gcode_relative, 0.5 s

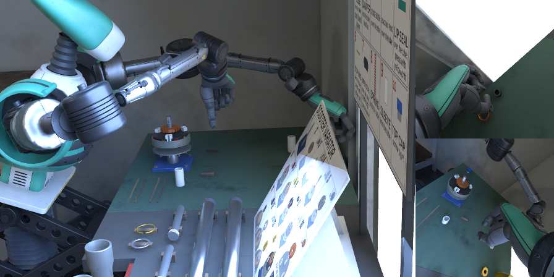R 493 -58 173, 1 -1 -100, 1 100 -1, 8, tips 15 30 124, 15 63 126, 7 44 74, -10 40 66, -22 39 60. L 789 74 52, 0 -13 -99, -97 25 -3, 19, tips 17 -23 106, 17 -71 108, 6 -44 74, -10 -40 66, -22 -39 60. Base. Camera 623 -1530 626, -9 94 -32, 99 7 -7

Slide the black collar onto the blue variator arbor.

T1 G91 G1 X0.0 Y0.0 Z0.0 A0.0 B0.0 C0.0 S7.8
T2 G91 G1 X-6.6 Y-12.9 Z-39.2 A0.0 B0.0 C0.0 S19.3
T2 M100 (ring) 1.1 0.1 0.3
M100 (base) 0.4 0.0 0.0
